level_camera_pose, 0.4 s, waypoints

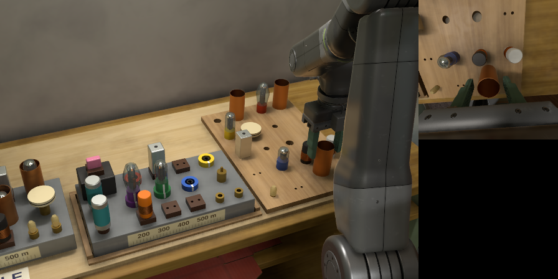R 262 687 912, 0 100 0, 93 0 38, 55. Base. Camera 1575, 1 59 81, 100 -1 0
R566672478500600500593500538055 B500500500

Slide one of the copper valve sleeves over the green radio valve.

R566672478500600500593500538029
